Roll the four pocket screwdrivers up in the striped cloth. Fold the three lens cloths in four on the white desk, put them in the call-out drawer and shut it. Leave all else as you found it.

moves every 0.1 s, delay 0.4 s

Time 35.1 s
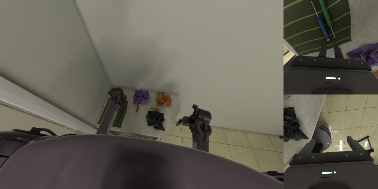C558 R580675294500600500599500484110e550620209 L459688341500600500560500580027e447623252 E509557

L518500497501518500503
L518500497501518500500
L517501497500518500500
L518500498500517500500
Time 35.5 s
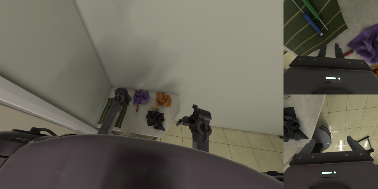C558 R580675294500600500599500484110e550620209 L467689340500600500580500560027e448623253 E509557

L518500497500518500500
L518500498500518499500
L518501498500518499500
L517501497500518500500
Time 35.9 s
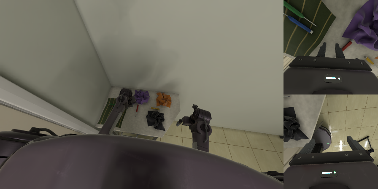C558 R580675294500600500599500484110e550620209 L475689340500600500593500536030e448623254 E509557

L517500497500518500503
L516500498500516500500
L510500498500510500500
hold
